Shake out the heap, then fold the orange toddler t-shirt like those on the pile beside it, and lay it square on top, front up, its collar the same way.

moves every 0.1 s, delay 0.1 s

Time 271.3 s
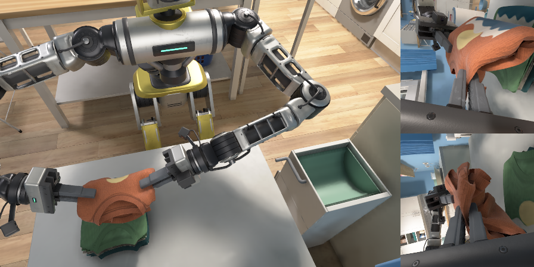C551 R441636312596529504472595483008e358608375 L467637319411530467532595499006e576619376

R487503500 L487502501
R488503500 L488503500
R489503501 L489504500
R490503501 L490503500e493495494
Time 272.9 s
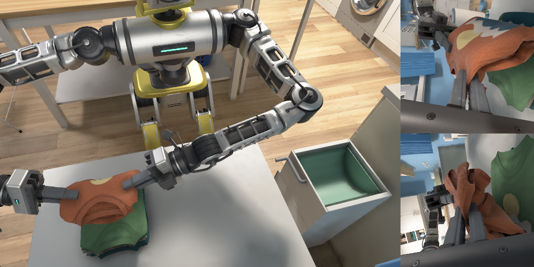C551 R431639312596529504472595483008e357607377 L457639319411530467532595499006e569617371

R499502503 L499502503
R499504505499500500500 L499504505499500500500
R498506507498500499500 L498505507498500500500
R498507507498500499500 L498507507498500500500
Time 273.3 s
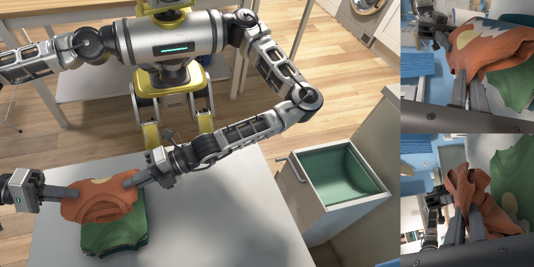C551 R430640314596529504473595482008e357606378 L457641320411530467533594498006e570617371

R498507507498500499500 L498507507498500500500
R499507505498500500500 L499508506498500500500
R499507504498500500500 L499506504497500500500
R500507502498500500500 L499506502497500499500
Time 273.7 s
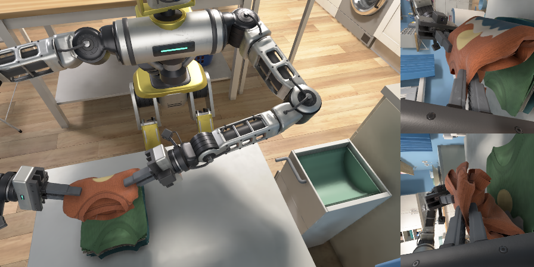C551 R430643316596528503473594479008e356605380 L456644323411530466533594495006e570620372

R500507500497500500500 L500506500498500499500
R501507499497500500500 L500507499498500499500
R500507498497500500500 L501507498498500499500
R500507498 L500507499498500499500
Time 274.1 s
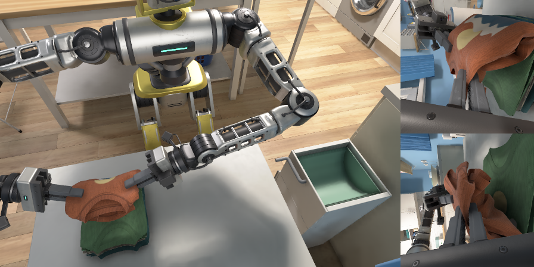C551 R430646317596528501473593476008e356605380 L456647323411530465535593492006e570623373

R500506498498500500500 L500506498498500499500
R501506497498500500500 L501506497498500499500
R501506496498500501500 L502506496498500499500e498495497
R501506494 L502506495499500499500
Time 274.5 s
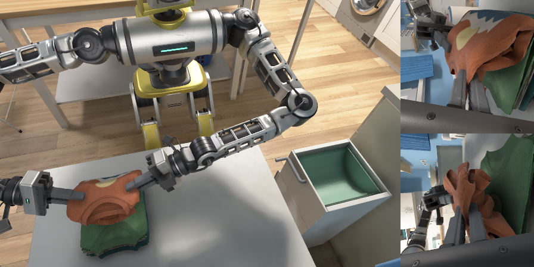C551 R430649315596528501473592473008e356607379 L456649322412531464536593490006e569624373

R501505493498500500500 L502505493499500499500
R502505492 L502505492499500499500
R502505492499500501500 L502505492499500499500
R502505491499501501500 L501505492499500499500
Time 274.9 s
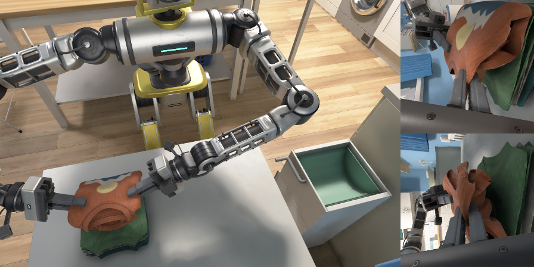C551 R431651312596528500473592471008e358610377 L457652319412532463538592488006e568619371

R502504491499501501500 L502505491499499499500
R501505492499500501500 L502505492e493477491
R501505492499500501500 L503505493500500499500e489470490
R501506493500500501500e504503493 L502505492500500498500e488471490
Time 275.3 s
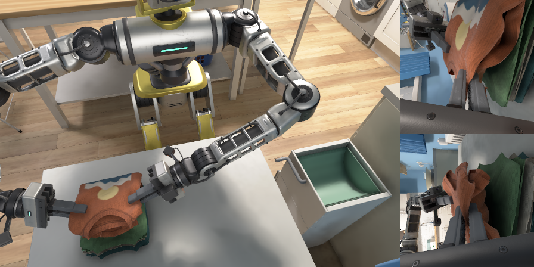C551 R431653309595530499471591470008e359612375 L458654315413532463539591488006e566612368

R502506494501501502500 L502507493502500498500e486478492
R502505494502501502500 L502506494503500499500e486480493
R501507495503500502500 L502506495503500499500e488483495
R501507495503500502500 L501506496504500499500
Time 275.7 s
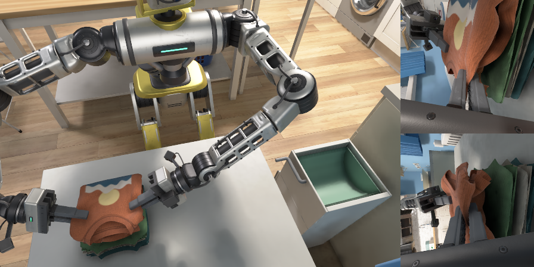C551 R432656306595532499469591472008e361614372 L459657313414535464541591491006e560601364

R501506497503500503500 L501505496504499500500
R500506498504501503500 L500507498504499500500
R499506499504501503500 L500506500505500499500
R499506500504500503500 L500506501505500499500
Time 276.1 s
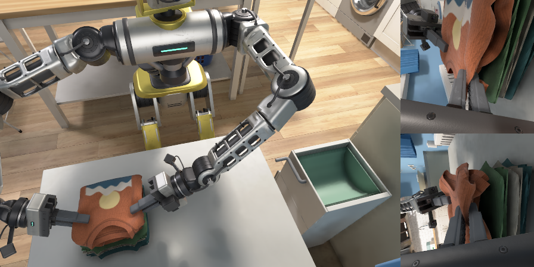C551 R432659305593536500465591477008e362615370 L459659311414538465542591497006e556597363

R500506500504500504500 L500506500505500499500
R500506500505500504500 L501506500506500499500
R500506501505500504500 L500505500506500499500
R499505501504500503500 L500505501505500499500
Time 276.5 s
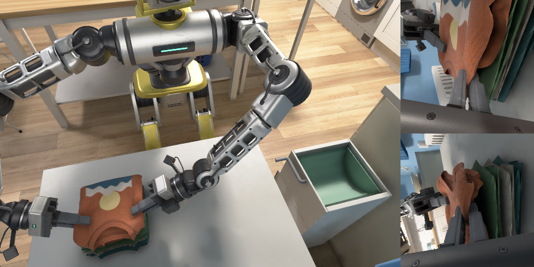C551 R432661305591541503460590483008e363615369 L459661312415542469543590505006e551593362

R499504500504500503500 L501504500504500499500
R499503500 L501503500504499499500e498498500
R500502500502500501500
L500501500501500500500
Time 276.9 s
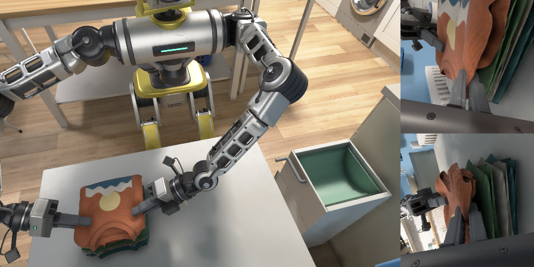C551 R432663305590544505457589487008e363616368 L459663312416545471544589510006e548590361

L500501500
hold
hold
hold
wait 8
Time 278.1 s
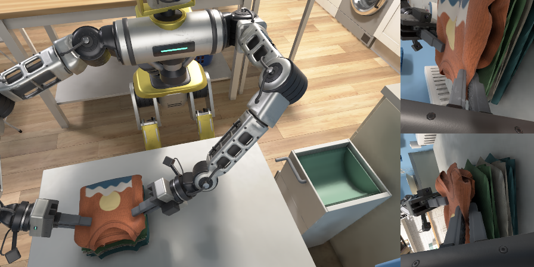C551 R432663305590544505457589488008e364616368 L459663312416545471544589510006e548591361

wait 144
L500500501e503503500
R500501501 Le504504500
L501501501
R500501502 L501502501e505504501
R500501501 L501502502e505504501
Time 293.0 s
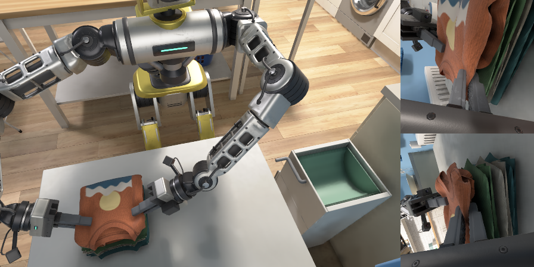C551 R432663305590544505457589488008e364615368 L459663312416545471544589510006e549592361

R500501501500500501497 Le504502501
L501501501
R500499501500500500508 L500500501501500500508
R501498500 L499499500
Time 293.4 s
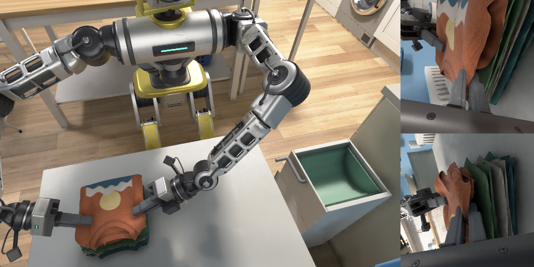C551 R432663306589545505456589488006e363615368 L459663312415545471544589510006e551593361

R501497500500500500514 L499501500501500499510
R501498500 L498499500
R501499500500500500505 L499501500501500499505
R501498500 L499500500
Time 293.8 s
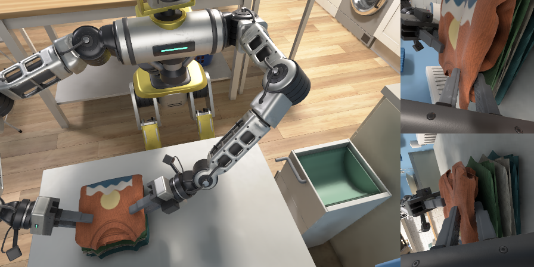C551 R433662306589544505456589488023e363615368 L459662312415545471544589510023e550592362

R501498500 L499500500
R500498500
R498498499 L501500501
R496499499 L503500501
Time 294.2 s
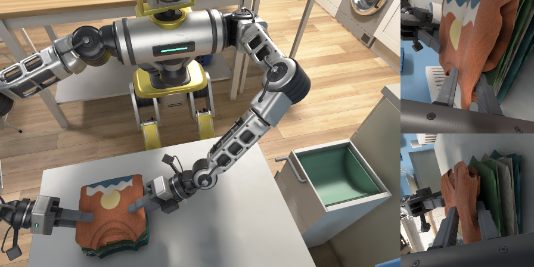C551 R433661306589544505456589487028e363615369 L459661312415545471544589511027e550591362

R495499498 L505500501
R493499498 L507500502
R492499498 L508500502
R491499498 L509500502
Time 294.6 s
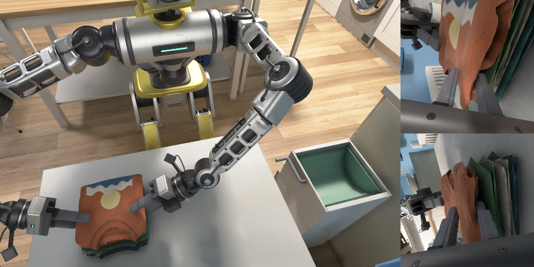C551 R431661305589544505457589487028e363614369 L461661313415545471544589511027e552590362

R490500498 L510500502
R490500497 L510500502
R490500497 L510499502
R490499497 L510499503
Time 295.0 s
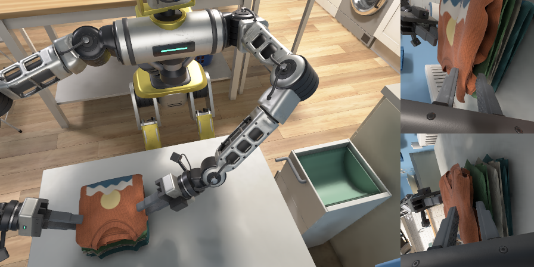C551 R427661304589544505456589487028e363614369 L465661314416545471544589511028e555590363

R491499498 L510499503
R492499498 L509499502
R492499498500500500503 L508498501500500500503
R492498499500500501500 L508497502500500499500
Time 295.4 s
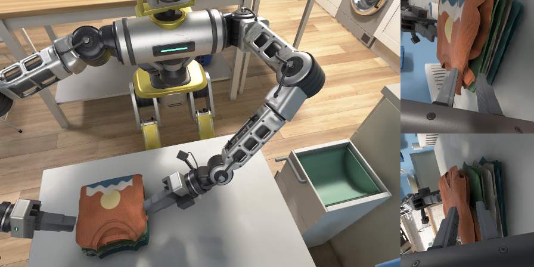C551 R423660303589544505457589487028e363614369 L469661315416545471544589511028e558588364

R493496499500500502504 L508496503500500498505
R493492500499500504500 L508493503500500497500
R493489500499499505506 L509490504501500496507
R492487500498499506500 L509488505501500494500
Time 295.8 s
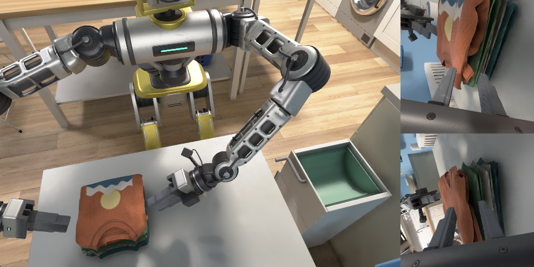C551 R419658303588547505454588487035e362613369 L472659316417547471546588511034e560585366

R491485500498499507508 L509487505501501493508
R491484501498499508500 L508484505501501493500
R492483501498499509508 L508483505502501493508
R493482501498498509500 L508484505502500493500
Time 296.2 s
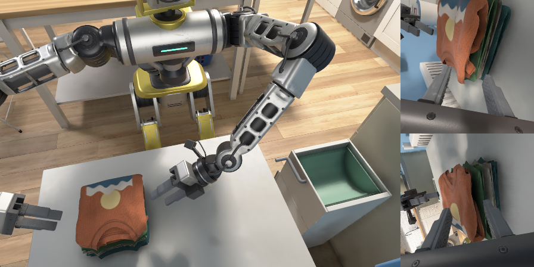C551 R416652303583556505445582484049e360609371 L476653318421555473554583512049e557572369

R492482501498498509506 L508484505502500492506
R492484502498499508500 L508485505502501492500e486472513
R493485502498499508505 L507485504501501493505e492479512
R495486501499499507500 L506488504501500494500e496484510
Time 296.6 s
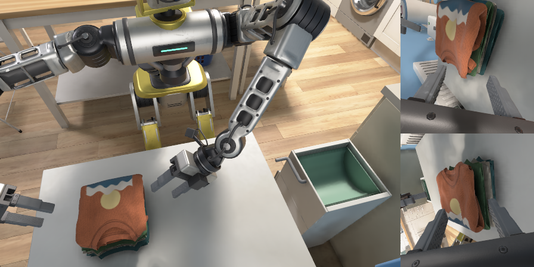C551 R412645304575566504436574480063e359606372 L480646320428565475563576514063e550559374

R496488501499499506500 L504490503501500495500e496487509
R497492501499499504500 L502492502501501497500e497491506
R498495500500499502500 L502495502501501498500e498495504
R499498500500499501500 L501497500500500499500e499497502
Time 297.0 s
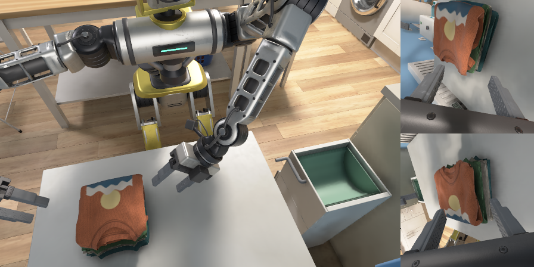C551 R411640304568573504430567477068e359604373 L482641322433570476569571515068e549553377

R500500500500500500503 L500500500500500500503
R500500500500500500500 L500500500
hold
hold
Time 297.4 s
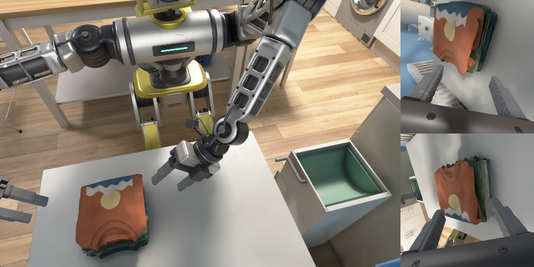C551 R410639304568573504429567477071e359604372 L482641322433571477569571515071e549552378

hold
R498497500500500500504 L502498501500500500504
R497494500500500500514 L505496503500500500514
R495491501 L507494505
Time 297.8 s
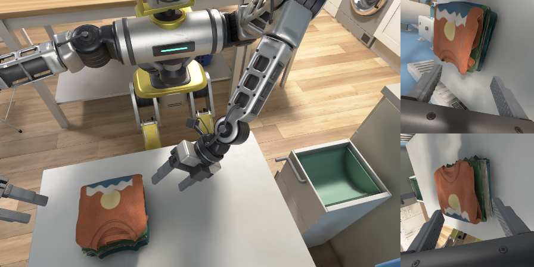C551 R410639304568573505429567477085e359604372 L482640322433571477569571515085e549552378

R493490501500500500510 L508492507500500500510e511495508
R492489501 L510491507e514495509
R492488502500500500510 L511491507500500500510e513495510
R492488501 L511492507e511495510
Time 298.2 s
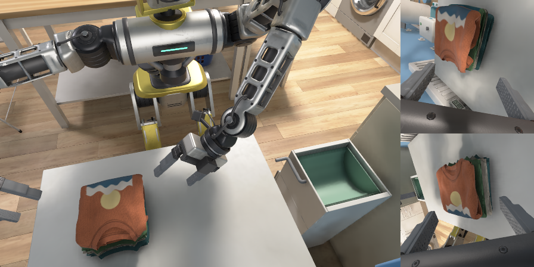C551 R407634304568573504429567477105e359603373 L486637325433570477569571515105e553550381

R493489501500500500505 L509492507500500500505e511495509
R495491501 L508493505e509496508
R496494501 L506495504e507498506
R497497500
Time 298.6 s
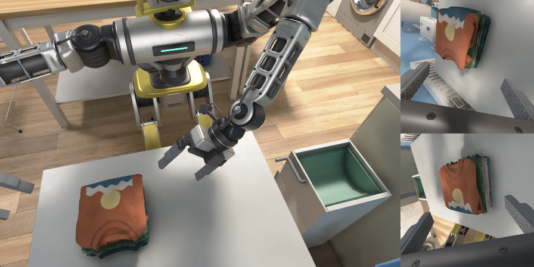C551 R404630305568573504429567477110e359602373 L490634328433570476569571515110e558548385

hold
L500499500
hold
hold
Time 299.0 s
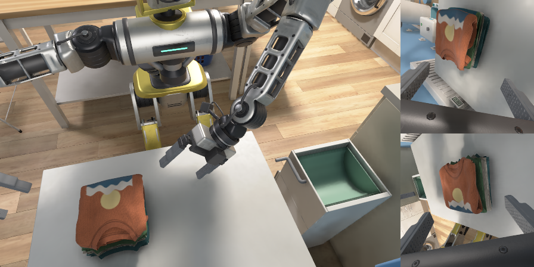C551 R404629305568573504429567477110e359602373 L491633328433570476569571515110e558548386

hold
hold
hold
hold
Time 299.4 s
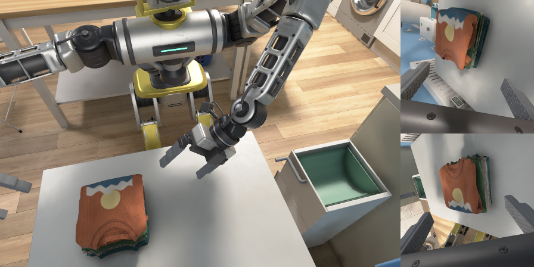C551 R404629305568573504429567477110e359602373 L491633328433570476569571515110e558548386

hold
hold
hold
hold
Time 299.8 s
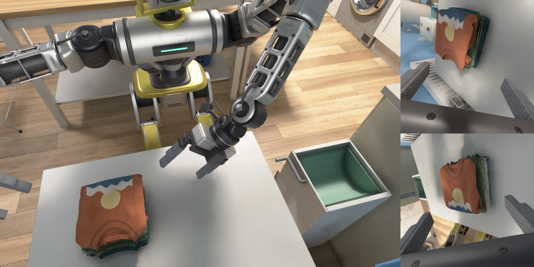C551 R404629305568573504429567477110e359602373 L491633328433570476569571515110e558548386

done
